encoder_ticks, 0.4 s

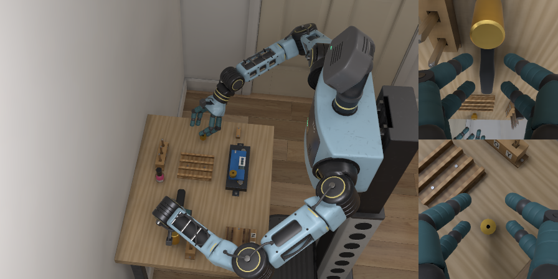R joints 2 60 -27 116 58 -43 82, 462 -216 79, 48 43 -77, 67 -75 0, 36, tips 19 -26 131, 19 26 131, -19 30 131, -19 -30 131. L joints 65 41 -83 81 90 -65 -146, 517 149 74, -1 -35 -94, 100 -2 -1, 32, tips 19 24 131, 19 -24 131, -19 -24 131, -19 24 131. Torso joints 780. Base. Camera 357 877 1606, 4 -56 -82, -100 -7 0
2065,2736,1740,3368,2708,1553,2975,36,19,-26,131,19,26,131,-19,30,131,-19,-30,131,2786,2519,1102,2968,3077,1306,381,32,19,24,131,19,-24,131,-19,-24,131,-19,24,131,780,0,0,2048

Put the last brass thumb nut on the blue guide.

2063,2695,1709,3309,2691,1591,2929,36,19,-26,131,19,27,131,-19,30,131,-19,-30,131,2786,2519,1102,2968,3076,1306,382,33,19,25,131,19,-24,131,-19,-24,131,-19,24,131,780,0,0,2048
